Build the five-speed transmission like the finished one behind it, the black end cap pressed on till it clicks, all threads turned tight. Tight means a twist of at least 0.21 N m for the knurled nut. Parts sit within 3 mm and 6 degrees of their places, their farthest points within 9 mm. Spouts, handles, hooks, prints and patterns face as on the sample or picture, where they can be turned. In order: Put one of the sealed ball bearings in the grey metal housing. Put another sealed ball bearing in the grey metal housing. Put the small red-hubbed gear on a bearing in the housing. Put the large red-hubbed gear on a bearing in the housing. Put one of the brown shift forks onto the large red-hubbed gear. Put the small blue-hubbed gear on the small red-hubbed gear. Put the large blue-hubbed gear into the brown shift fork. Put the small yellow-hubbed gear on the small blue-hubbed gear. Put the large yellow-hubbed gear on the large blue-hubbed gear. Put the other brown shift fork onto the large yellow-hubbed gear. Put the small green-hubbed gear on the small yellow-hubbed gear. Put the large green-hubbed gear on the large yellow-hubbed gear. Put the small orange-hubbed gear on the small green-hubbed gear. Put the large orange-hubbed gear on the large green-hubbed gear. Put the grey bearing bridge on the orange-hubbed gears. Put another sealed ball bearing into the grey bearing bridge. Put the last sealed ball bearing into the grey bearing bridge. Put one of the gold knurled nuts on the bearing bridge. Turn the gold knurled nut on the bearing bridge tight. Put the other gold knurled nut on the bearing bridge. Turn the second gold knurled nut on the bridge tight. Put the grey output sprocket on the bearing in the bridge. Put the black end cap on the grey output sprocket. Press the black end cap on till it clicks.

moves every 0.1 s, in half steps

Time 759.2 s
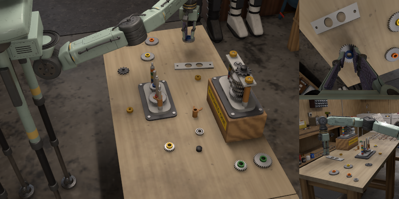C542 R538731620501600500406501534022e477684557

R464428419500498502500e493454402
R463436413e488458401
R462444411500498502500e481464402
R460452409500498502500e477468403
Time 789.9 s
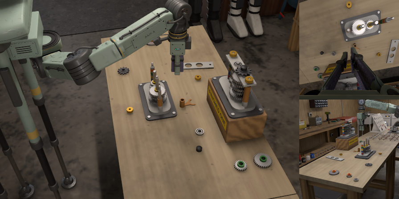C542 R519703517500600500504500600009e440668479

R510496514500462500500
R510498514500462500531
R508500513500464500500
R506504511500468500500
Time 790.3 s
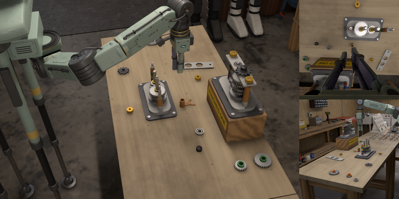C542 R521702520500600500477500597017e444670481

R507508509500466500500e508506503
R507512509500464500500
R505514509500462500500
R505516507500460500500
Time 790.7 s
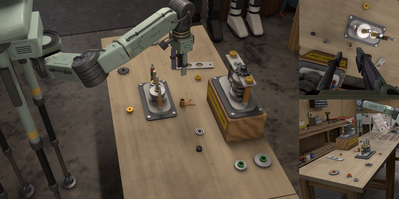C542 R522705521500600500452500588040e446672481

R503516505500460500500
R503516505500460500500e505512497
R503516505500462500500e503510496
R504518503500462500500e505512497
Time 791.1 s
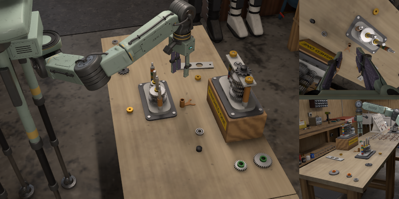C542 R523708522500600500429500570040e447675481

R503518505500462500500
R501518504500460500500
R501516504500460498500
R502516500500462500500
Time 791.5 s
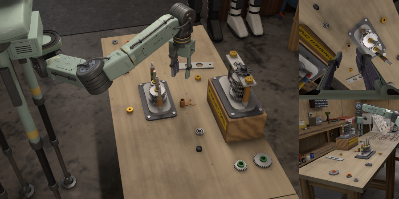C542 R523712523500600500412500547040e449679480

R502516500500462500500
R502518502500462500500e502510498
R501518504500460500500e496502497
R502516502500462500500e494484501
